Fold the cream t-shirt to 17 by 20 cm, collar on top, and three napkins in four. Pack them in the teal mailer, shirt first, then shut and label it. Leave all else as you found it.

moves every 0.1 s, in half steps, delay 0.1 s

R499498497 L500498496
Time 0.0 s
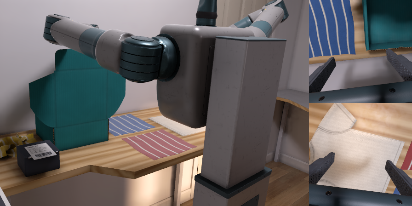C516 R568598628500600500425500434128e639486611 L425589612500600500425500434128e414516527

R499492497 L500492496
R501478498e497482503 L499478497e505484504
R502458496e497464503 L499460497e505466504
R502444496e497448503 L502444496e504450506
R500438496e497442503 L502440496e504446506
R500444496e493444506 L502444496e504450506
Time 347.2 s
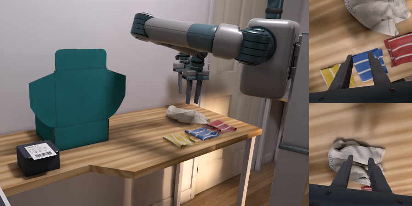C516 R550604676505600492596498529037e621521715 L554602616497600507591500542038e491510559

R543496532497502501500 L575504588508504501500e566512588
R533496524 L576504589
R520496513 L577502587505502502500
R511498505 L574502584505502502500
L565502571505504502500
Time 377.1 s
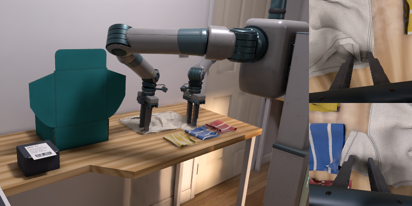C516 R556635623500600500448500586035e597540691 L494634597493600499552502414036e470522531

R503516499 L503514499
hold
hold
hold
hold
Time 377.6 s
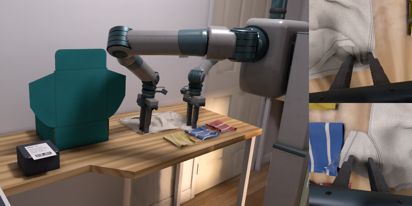C516 R556637623500600500448500585035e597541691 L494637597493600499552502414036e470524532

hold
L503506499500500500500
R503510499500500500496 L503506499500500500495
hold
R503510499500500500496 L503506497500500500497
L504506495
R504510502500502500495 L504506495500500500496
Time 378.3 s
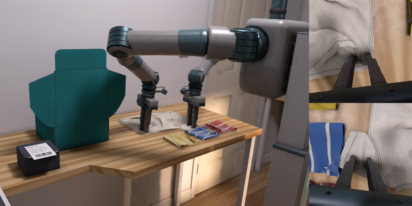C516 R556637623500600500448500585028e597541691 L494637597494600498552502414029e470524532

L505506494
R504510502500500500497 L505506494500500500496
hold
R504510500500500500495 L505506494500500500497
hold
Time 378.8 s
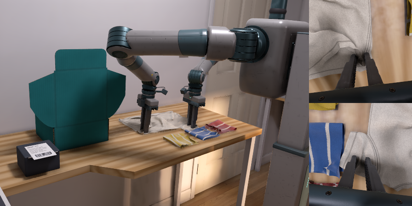C516 R556637623500600500448500585022e597541691 L494637597494600499552502414021e470524531

R504510500501500498496 L505504494500500500496
L506504492
R504510502500500500495 L503506493499500502496
L504506491
R504510502500502500497 L503506493499500502497
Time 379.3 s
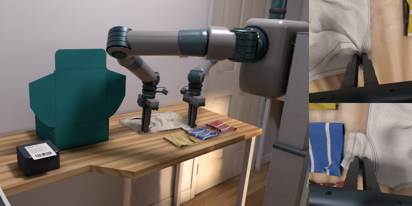C516 R556637623500600500448500585010e597541691 L495637596494600499552503414011e470524530

L506506492498500499500
L506506492498500499495
hold
L504506491
hold
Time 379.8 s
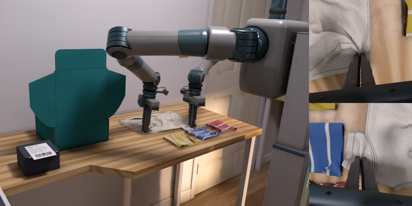C516 R556637623500600500449500586006e597541691 L495637595494600499552503414004e470524530

hold
hold
R503502499 L504498495497498501500
R502492501 L504488495495498502500e501488513
R499478502 L506478492495498502500e501478513
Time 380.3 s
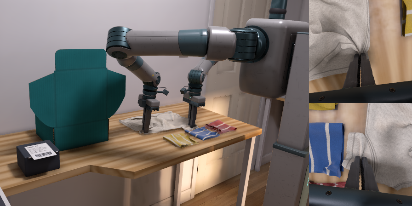C516 R556637623500600500449500586005e597541691 L495637595494600499552502415004e470524530

R498468504500500500495 L507468490495496502500e500474509
R500464504 L513466480e500482496
R500468504 L517470472497498501500e498488484
R500476504 L516480470e497490481
R500484504 L511486474e498494486
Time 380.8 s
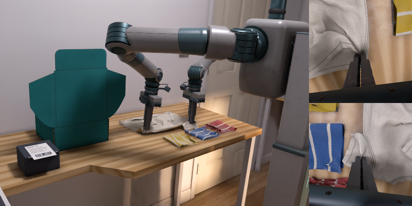C516 R555631624500600500449500586003e597538692 L497631591493600496553501415004e470520529

hold
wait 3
L503498499
hold
hold
R498490505496496498500 L501496503497496501500
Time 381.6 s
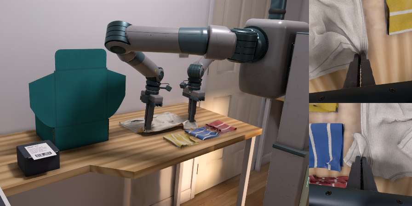C516 R555630624500600500449500586003e598536693 L498630589493600496553500415004e470519527

R492482512494492495500 L499492506496494500500
R484476521490488493500 L495488511493490501500
R480476526486486492500 L493488516491486500500
R477482531483490490500 L490492517490488502500
R474486534482492487500 L487496518488492501500
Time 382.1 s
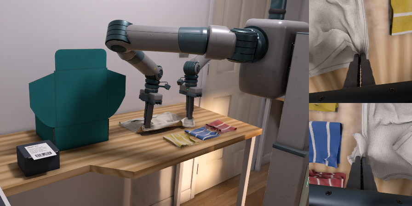C516 R552627627505600494443507582003e599534694 L497629591493599491558497419004e470518530

R472492538480496487500 L487498518489496500500
R472494538480498487500 L489500519487498499500
R472498538482500487500 L487502518487500499500
R475502537482500487500 L487504518489500500500
R476512533482500487500 L487508518490500498500
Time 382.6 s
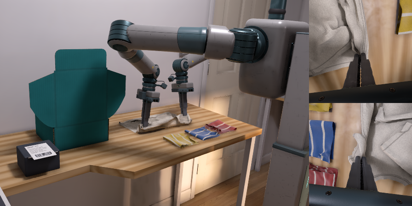C516 R546625635514597481443524579003e602534696 L494629595494598483560490421004e471518538

R480522530483500488500 L490512517490500498500
R481532529485500489500 L491516516492500499500
R484536526487500490500 L492518512492500499500
R487532520491500491500 L493516510494500499500
R491524511494500495500e483520484 L495514506496500500500
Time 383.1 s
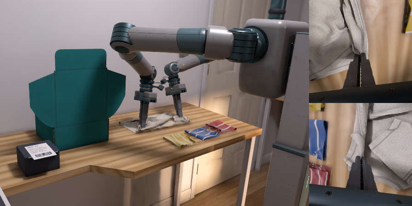C516 R542631641523593470446538575003e601541694 L491632598495597477560484421004e473521544

R497514507
R500506504498500499500
R502502501
hold
hold
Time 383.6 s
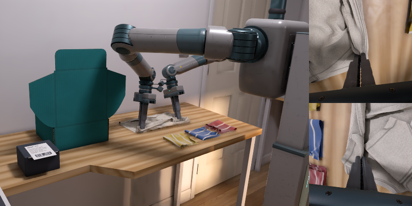C516 R541633642524591468446540574003e600543693 L491634599495597475559483421004e473522547

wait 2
R497498507
R491496516 L503500497
R487496518 L503502497
R487498518500500500510 L503502497498500499510
R492500514
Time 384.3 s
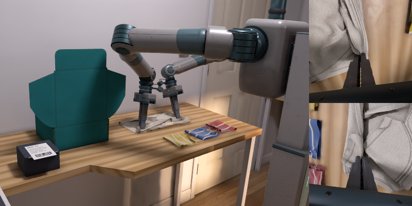C516 R539633645524591468447541574004e599543692 L491634598495597475560483421004e473522547

R493500510502500501507 L502500501500500500510
R492500514508500506500 L496500509505500504500
R487502518517500512500 L490500517509500509500
R482504525524500520500 L482500525513500510500
R480504530530500522500 L480498530515500511500
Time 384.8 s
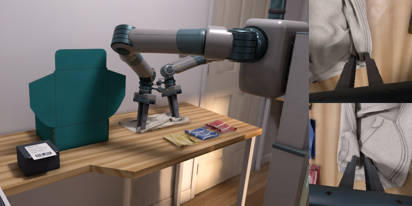C516 R536634648521594472445535576020e598542692 L490635600493597478560486421022e473522547

R476504533531500525500 L476498533515500511500e501496503
R473498536529500524500 L476494533515500511500e500494504
R476480535524500520500 L478480530513500510500e500484504
R482464531518498514500 L487464525510498507500
R496446533509492509500 L498446519509492504500
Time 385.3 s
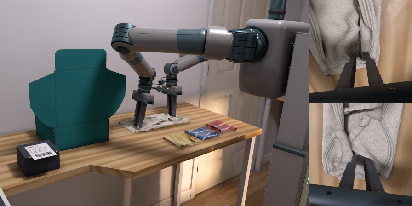C516 R531634655507599491442511581020e599537694 L485633606486598487561498420022e473521547

R511438540505486504507 L518440514512482503505
R524430550501478503500e532452525 L540432518515472505500
R529424559499470502506 L562424523518464504500
R529422563499466502500 L583422530521460503500
R524426563497466501500 L596426534519458502505
